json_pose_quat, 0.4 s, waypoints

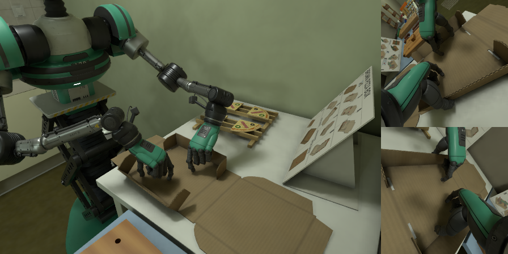R 491 -17 819, -6 -3 -100, 85 53 -7, 47, tips 14 4 123, 14 90 124, 6 43 74, -10 40 66, -21 39 60. L 556 123 819, 1 8 -100, -3 100 8, 48, tips 13 -2 123, 15 -88 123, 6 -44 74, -10 -40 66, -21 -39 59. Base. Camera 968 -350 1317, -60 62 -50, 74 67 -4
{"right": {"position": [0.491, -0.017, 0.819], "rotation": [0.019, -0.485, -0.874, 0.030], "gripper": 0.047, "thumb": [0.014, 0.004, 0.123], "index": [0.014, 0.090, 0.124], "middle": [0.006, 0.043, 0.074], "ring": [-0.010, 0.040, 0.066], "little": [-0.021, 0.039, 0.060]}, "left": {"position": [0.556, 0.123, 0.819], "rotation": [0.004, -0.016, 0.999, 0.041], "gripper": 0.048, "thumb": [0.013, -0.002, 0.123], "index": [0.015, -0.088, 0.123], "middle": [0.006, -0.044, 0.074], "ring": [-0.010, -0.040, 0.066], "little": [-0.021, -0.039, 0.059]}, "base": [0.000, 0.000, 0.000]}

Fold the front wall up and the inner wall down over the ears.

{"right": {"position": [0.488, -0.011, 0.814], "rotation": [0.031, -0.500, -0.864, 0.044], "gripper": 0.045, "thumb": [0.015, 0.007, 0.119], "index": [0.016, 0.085, 0.115], "middle": [0.006, 0.043, 0.075], "ring": [-0.010, 0.041, 0.065], "little": [-0.021, 0.039, 0.059]}, "left": {"position": [0.555, 0.123, 0.803], "rotation": [-0.004, -0.018, 0.999, 0.051], "gripper": 0.045, "thumb": [0.013, -0.007, 0.122], "index": [0.015, -0.089, 0.123], "ring": [-0.010, -0.040, 0.065]}, "base": [0.000, 0.000, -0.001]}
